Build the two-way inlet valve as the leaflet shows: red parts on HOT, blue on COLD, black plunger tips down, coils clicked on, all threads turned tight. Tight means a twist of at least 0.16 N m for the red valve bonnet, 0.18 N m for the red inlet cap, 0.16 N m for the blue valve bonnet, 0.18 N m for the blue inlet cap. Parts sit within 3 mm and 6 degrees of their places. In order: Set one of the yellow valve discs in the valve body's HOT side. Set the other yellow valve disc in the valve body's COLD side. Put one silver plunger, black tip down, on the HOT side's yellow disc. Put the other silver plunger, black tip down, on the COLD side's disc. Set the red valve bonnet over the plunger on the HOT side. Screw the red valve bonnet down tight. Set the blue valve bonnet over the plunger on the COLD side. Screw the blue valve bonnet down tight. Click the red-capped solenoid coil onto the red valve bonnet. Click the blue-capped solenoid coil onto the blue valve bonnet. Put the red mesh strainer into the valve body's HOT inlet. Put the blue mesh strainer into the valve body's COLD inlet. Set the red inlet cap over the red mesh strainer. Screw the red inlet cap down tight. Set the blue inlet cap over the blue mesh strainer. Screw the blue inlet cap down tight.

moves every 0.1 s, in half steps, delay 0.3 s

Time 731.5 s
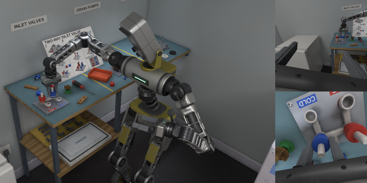C535 R387779631500600500420500440037e430709687 L517714503408507538538534586110e604761519

R500500500500616500500
R500500500500616500500
R500500500500618500500
R500500502500618500500
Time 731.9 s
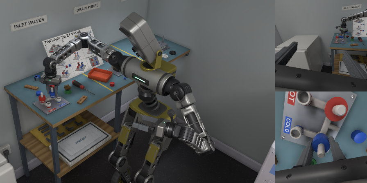C535 R387779631499600500405499532037e430710687 L517714503408507538538534586110e604761519

R500500502500618500500
R500500500500618500500
R500500500500618500500
R500500500500618500500
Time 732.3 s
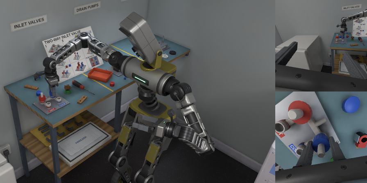C535 R387780631500600500454500589037e430709687 L517714503408507538538534586110e604761519

R500500500500618500500
R500500500500618500500
R500500500500618500500
R500500500500618500500
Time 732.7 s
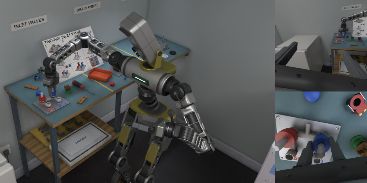C535 R387780631500600500548500588037e429709687 L517714503408507538538534586110e604761519

R500500500500618500500
R500500500500618500500e500506502
R500500500500600500500
R500500500500554500500
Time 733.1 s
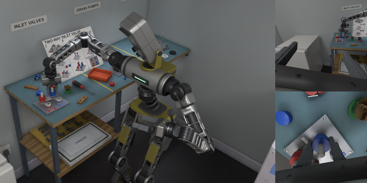C535 R387780631500600500595500531037e429709687 L517714503408507538538534586110e604761519

R500500500500516500500
hold
hold
R500500500500500500511
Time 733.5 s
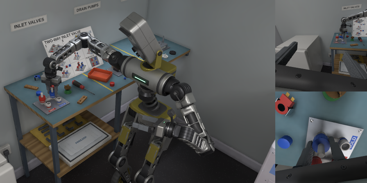C535 R387780631500600500597500475037e430710687 L517714503408507538538534586110e604761519

hold
hold
hold
R500500500500482500500
R500500500500438500500
